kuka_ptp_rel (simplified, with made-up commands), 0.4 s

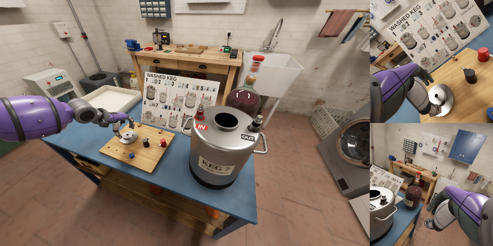R joints 120 95 -60 122 -79 64 -151, 435 -314 392, 17 32 -93, 97 10 21, 20, tips 15 29 125, 24 64 125, 6 64 125, -10 40 66. L joints 101 86 -95 98 75 -31 15, 489 442 75, 0 0 -100, -100 9 0, 60, tips 15 -9 124, 24 -84 125, 6 -84 125, -10 -40 66. Torso joints 398. Base. Head 18 43. Camera 176 26 523, 70 23 -68, 32 -95 0

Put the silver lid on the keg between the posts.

R: GRIP(20.0)
L: PTP_REL {A1 -2.04, A2 -1.31, A3 -0.87, A4 -1.55, A5 -1.38, A6 2.83, A7 1.09}
L: GRIP(60.5)
